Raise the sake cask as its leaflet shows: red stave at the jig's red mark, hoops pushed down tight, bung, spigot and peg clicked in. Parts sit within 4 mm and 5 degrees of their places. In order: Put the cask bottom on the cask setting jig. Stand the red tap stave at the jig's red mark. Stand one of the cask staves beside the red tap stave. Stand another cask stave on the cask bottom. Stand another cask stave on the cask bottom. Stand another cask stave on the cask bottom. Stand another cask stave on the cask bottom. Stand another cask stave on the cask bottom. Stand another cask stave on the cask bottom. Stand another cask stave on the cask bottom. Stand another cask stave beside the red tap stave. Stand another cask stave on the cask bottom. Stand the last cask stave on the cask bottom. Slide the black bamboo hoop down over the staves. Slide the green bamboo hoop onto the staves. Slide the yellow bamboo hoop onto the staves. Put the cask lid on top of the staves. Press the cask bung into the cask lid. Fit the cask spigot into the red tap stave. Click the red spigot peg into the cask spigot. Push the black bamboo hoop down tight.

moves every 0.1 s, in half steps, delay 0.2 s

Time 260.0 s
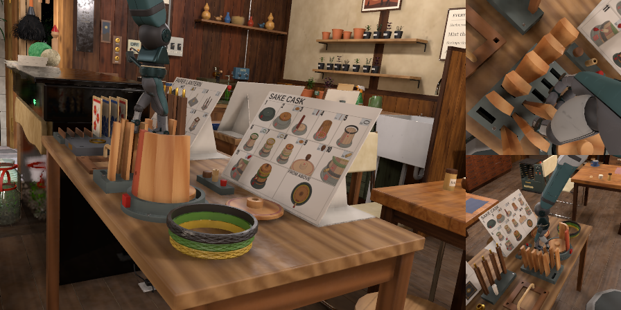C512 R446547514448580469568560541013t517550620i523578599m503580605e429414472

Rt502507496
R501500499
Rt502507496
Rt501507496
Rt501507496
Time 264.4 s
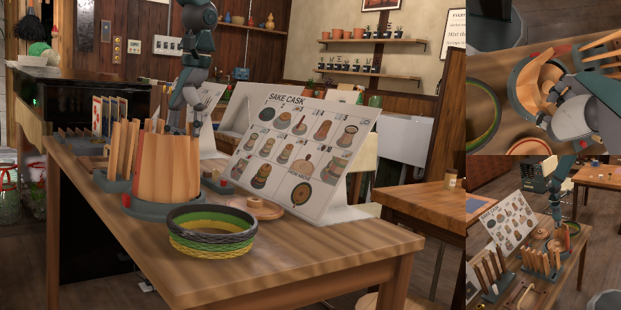C512 R489538472554580473428560536006t519559616i523579599m503581605e447404450

R507530496
R504520496
R501506499501502499500
hold
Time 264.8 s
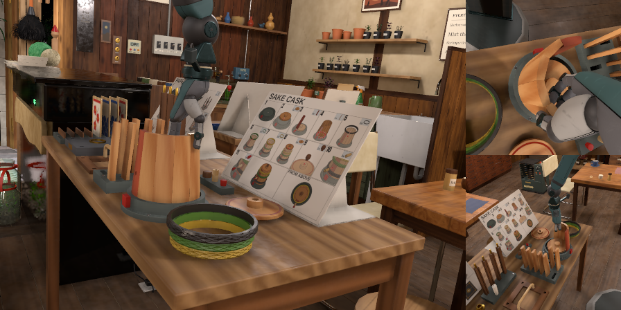C512 R491545471554580473428560536006t519559616i523579599m503581605e449409451

R500502500500500500500
hold
Rt499494504i500500501m500500501
Rt499493504i500500501m500500501
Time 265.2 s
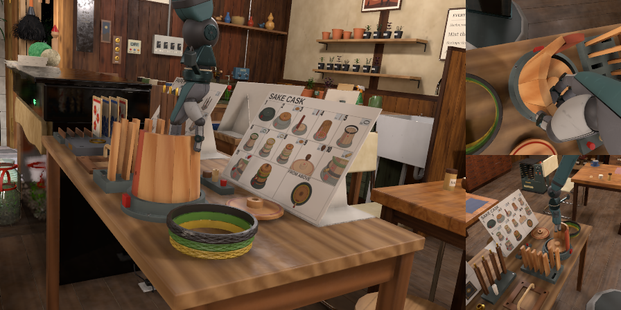C512 R491545471554580473429560536006t520559616i523579599m503581604e450410451

Rt499493504i500500499
Rt499495502i500500499m500500499
Rt499499500
hold
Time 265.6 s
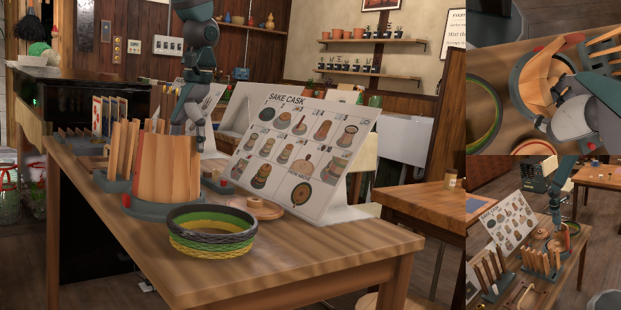C512 R491545471554580473429560536013t518552620i523578599m503581605e450410451

Rt500502499
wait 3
R499482499
R497460500
R493434504500504500500
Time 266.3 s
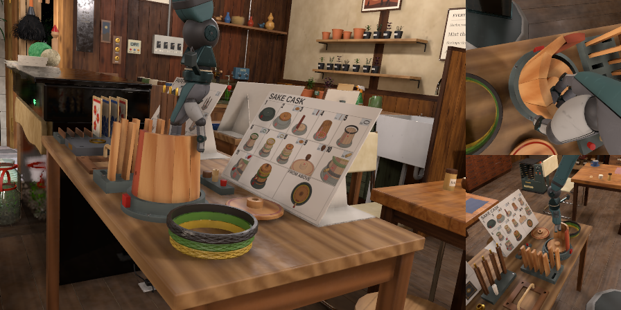C512 R491545471554580473429560536012t518553619i523578599m503581604e450410451

R487422510500514500500
R473446521500536500500
R457482530499556501500
R451498536499566501500
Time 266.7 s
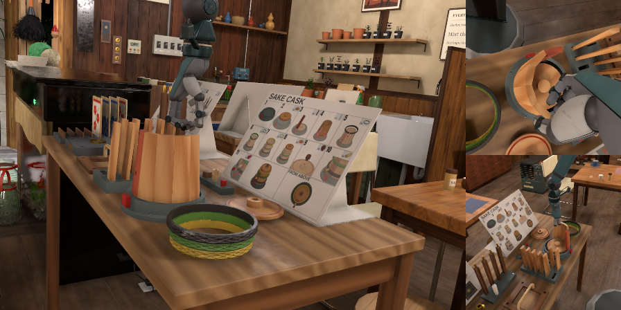C512 R488531473552580469432560542012t518553619i523578599m503581604e445400449

R450500537500568500500
R450500537500568500500
R448500539500568500500
R448500539500568500500
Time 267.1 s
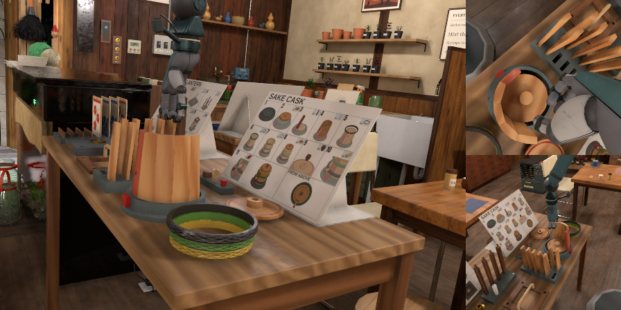C512 R477530480530580448460560569012t518553619i523578599m503581604e440398453

R448500539500568500500
R447500540500568500500
R448500542500568500500
R448500544500570500500
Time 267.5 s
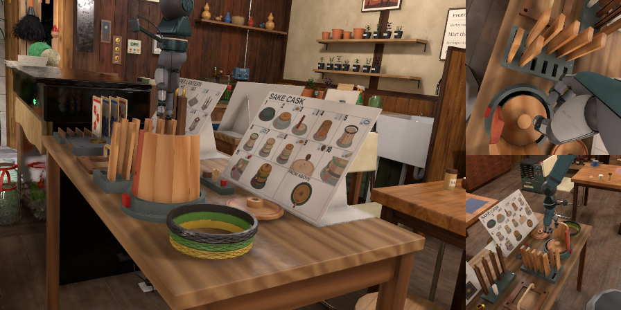C512 R463530489497580440504560580012t518553619i523578599m503581604e434398459

R448500544500568500500
R450500546501568499500
R450500546501568499500
R450502546500566500500
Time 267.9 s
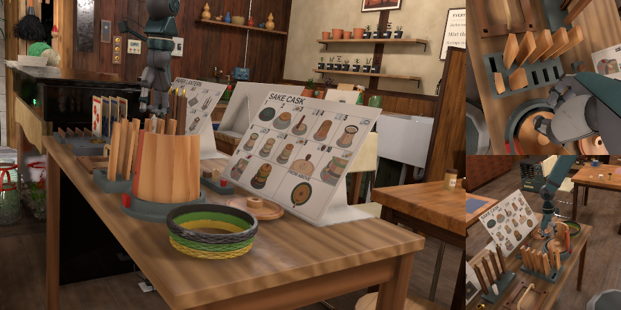C512 R452530498471580447538561570012t518553619i523578599m503581604e431399462

R455508543500562500500
R470530529500544500500
R484552515500522500500
R494558506
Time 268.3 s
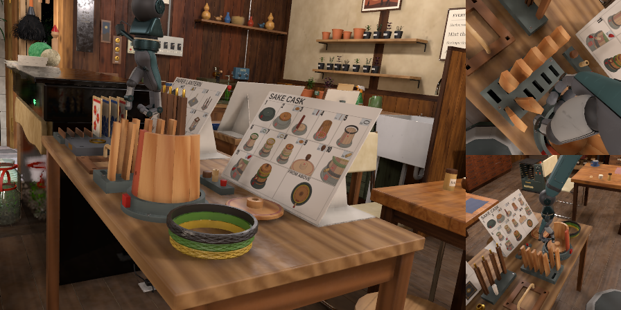C512 R441532509450580466566560545012t518553619i523578599m503581604e425399467

R497552500
R493542496
R489530491
R492516491
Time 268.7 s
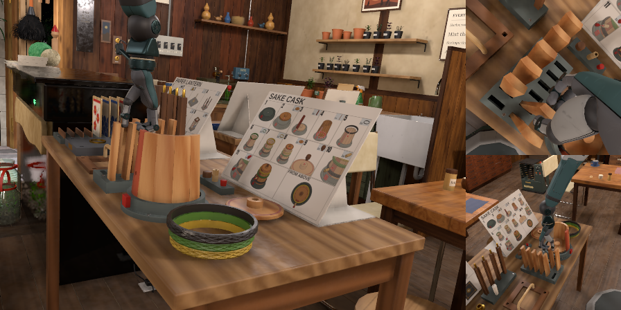C512 R439544510448579468568561541012t518553619i523578599m503581604e426408471

hold
R500500500
hold
Rt501507496
hold
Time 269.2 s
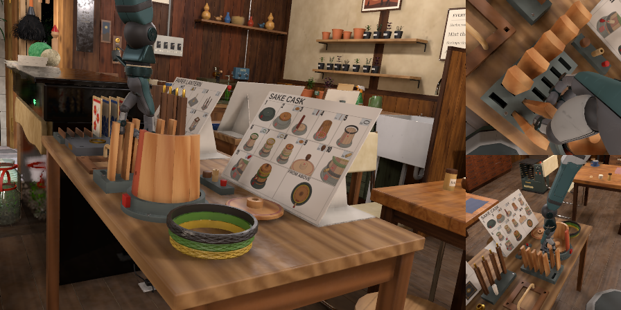C512 R438547509448580469568560541012t518553619i523578599m503581604e426410472

Rt501507496
Rt502507496
Rt502507496
hold
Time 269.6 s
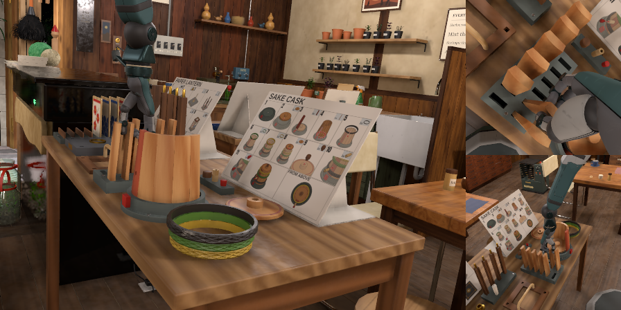C512 R438547509448580469568560541007t519558616i523579599m503581604e426410472

Rt501505496
hold
hold
Rt501505497
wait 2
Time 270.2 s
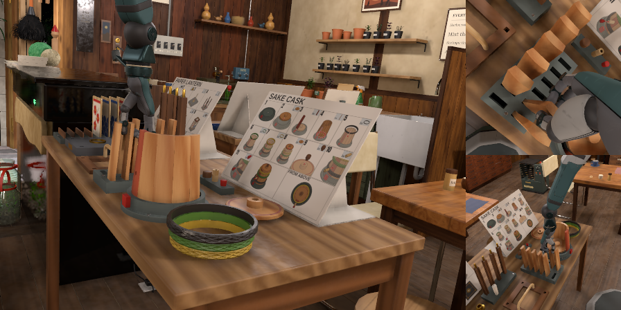C512 R438547509448580469568560541006t520559615i523579599m503581604e426410472

hold
hold
R500480500
R503458497500498500500
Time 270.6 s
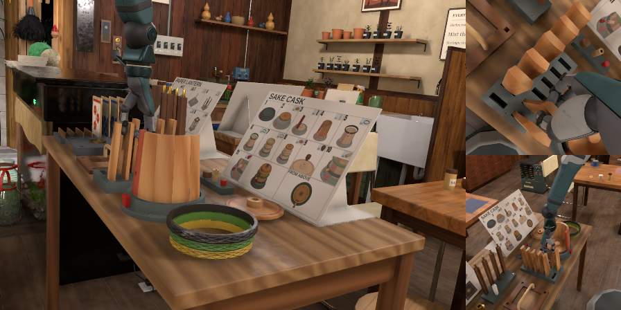C512 R438547509448580469568560541006t520559616i523579599m503581604e426410472

R513438485500486500500
R526430469500472500500
R540444458500454500500
R547468457500438500500
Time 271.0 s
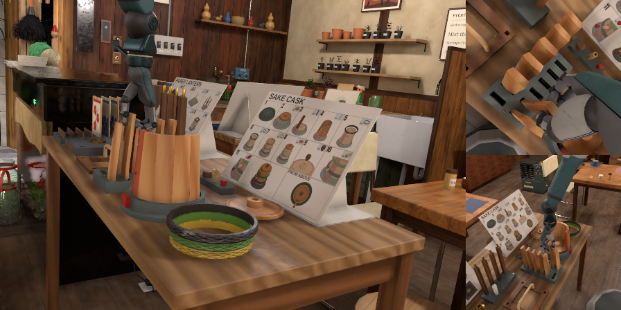C512 R439539508450580467567560544006t520559615i523579599m503581604e425404469

R547486468499430501500
R543496478499428501500
R538500482500428500500
R536500482500428500500
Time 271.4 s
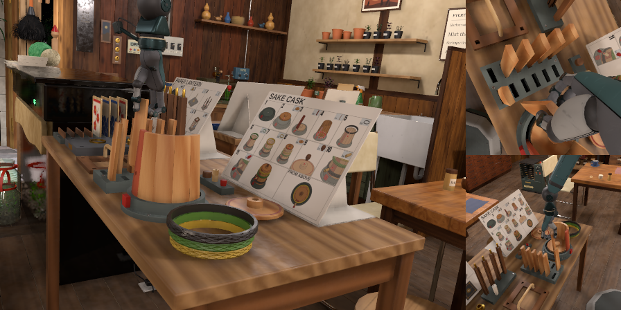C512 R449530498468580449542560568006t520559615i523580599m503581604e429398463

R538500482500428500500
R538500482500428500500
R537500484500430500500
R537500484500430500500
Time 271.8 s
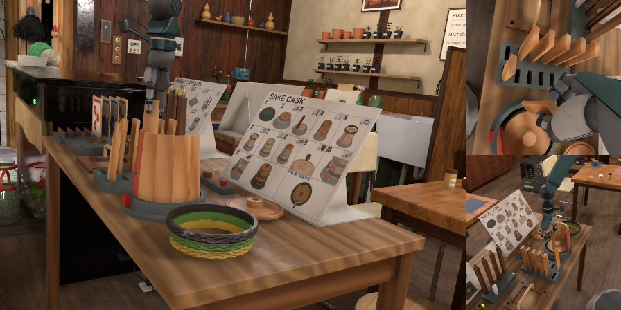C512 R459530494499580440501560580006t520559615i523580599m503581604e432399462

R538500485500428500500
R538500485500428500500
R538500485500428500500
R537500484500428500500
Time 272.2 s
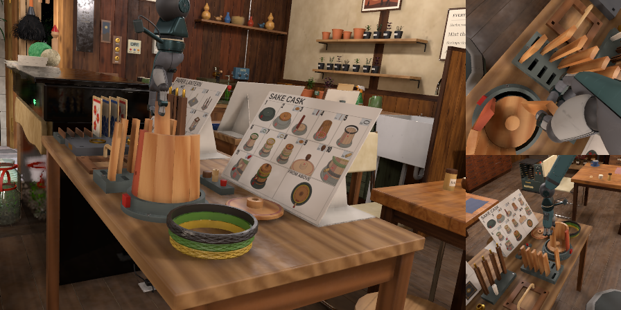C512 R470530491534580450455560566006t520559615i523580599m503581604e435400460

R537500484500430500500
R538500485500430500500
R538500485500428500500
R540500484500432500500
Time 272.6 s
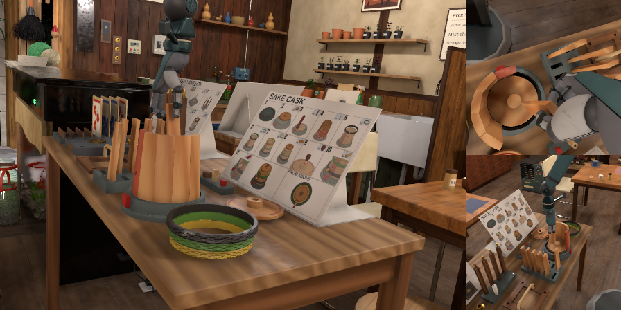C512 R478531488553580471430560539006t520559615i523580599m503581604e437400458

R544508482500448500500
R548516481500468500500
R544520482
R536518488
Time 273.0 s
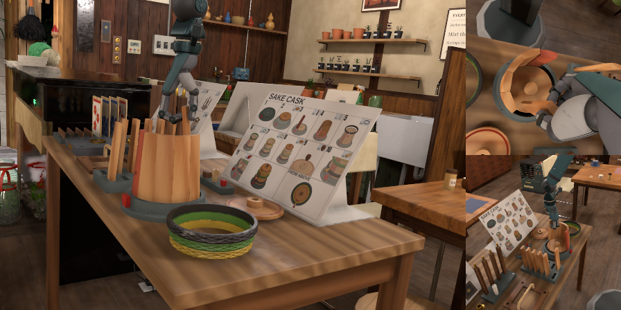C512 R487531486560580498420560502006t520559615i523580599m503581604e441400454

R518512493500502500500
hold
hold
hold
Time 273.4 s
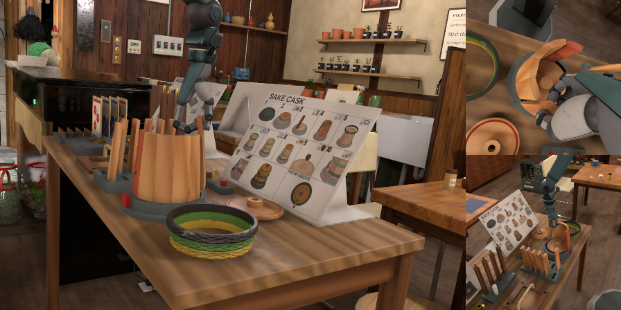C512 R494535483560580501420560498006t520559615i523580599m503581604e446405453

hold
R492502494500496500500
R485506490500494500500
R489512494
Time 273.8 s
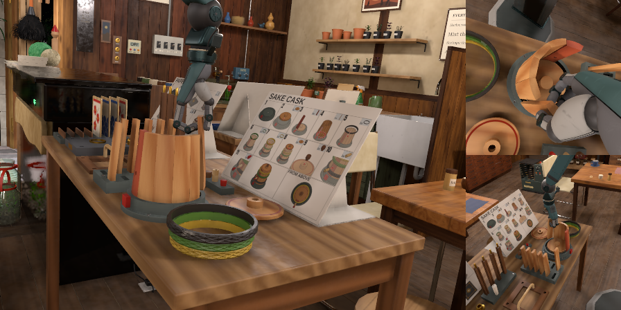C512 R494535483560580502420560498006t520559615i523580599m503581604e445405453

R499518499
R501524499
R504526499
R508530500
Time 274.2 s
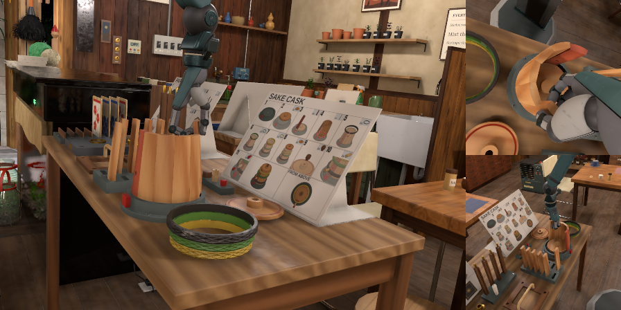C512 R492538482560580503420560496006t520559615i523580599m503581604e446406453

R510532499
R508520500
hold
hold
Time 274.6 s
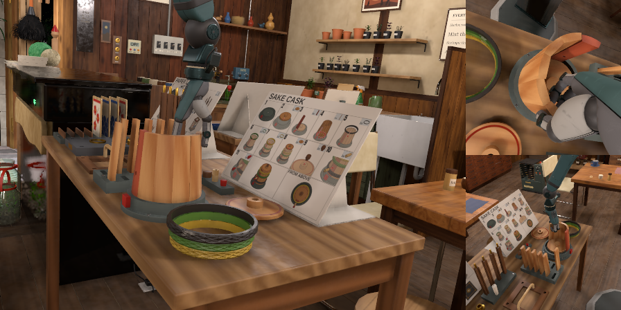C512 R494545482560580503420560496006t520559615i523579599m503581604e448411454

hold
Rt499494504
Rt499493504
Rt499493504
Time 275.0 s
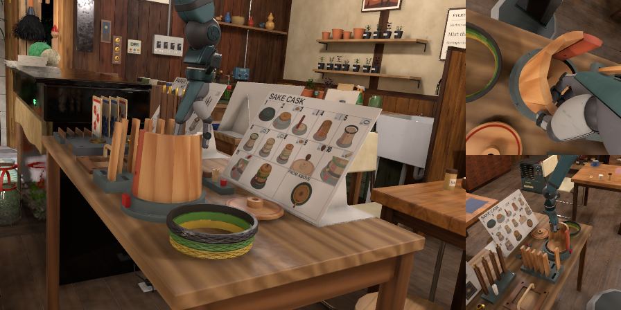C512 R494545482560580503420560496006t520559616i523579599m503581604e448412454

Rt499496502i500501500m500501500
Rt499500500
Rt500501499
hold
hold
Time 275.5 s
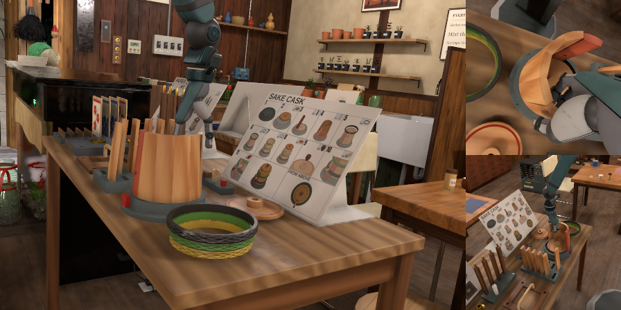C512 R494545482560580503420560496013t518552620i523579599m503582604e448412454

hold
R500482500
R497460500500502500500
R494432500500504500500
R489418503500510500500
R473440509500532500500
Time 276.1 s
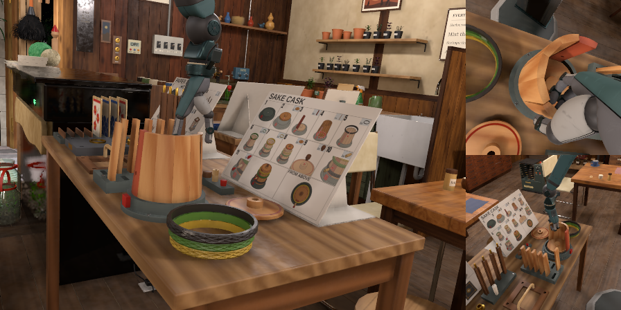C512 R494539482560580502420560497012t518553619i523580599m503582604e446405453

R459474515500556500500
R453494520499566501500
R452498522499568501500
R450498518500568500500
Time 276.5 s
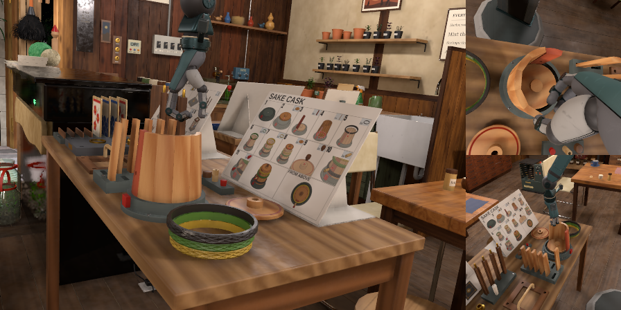C512 R488529483559580489422560515012t518553619i523580599m503582604e441399453

R450498518500568500500
R449498519500570500500
R450498520500570500500
R450498520500568500500
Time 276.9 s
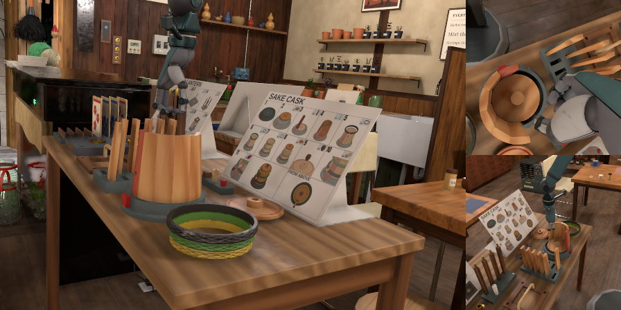C512 R477528487546580461439560552012t518553619i523580599m503582604e437398457

R450498520500568500500
R450498520500568500500
R450498520500568500500
R450498523500568500500
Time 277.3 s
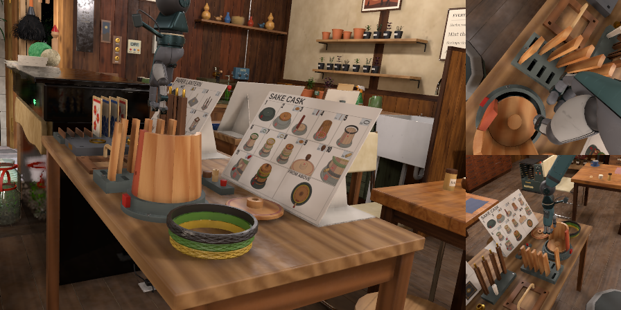C512 R465528491520580443473560575012t518553619i523580599m503582604e433397460

R450498523500568500500
R449498525500570500500
R450498523500570500500
R450498523500568500500
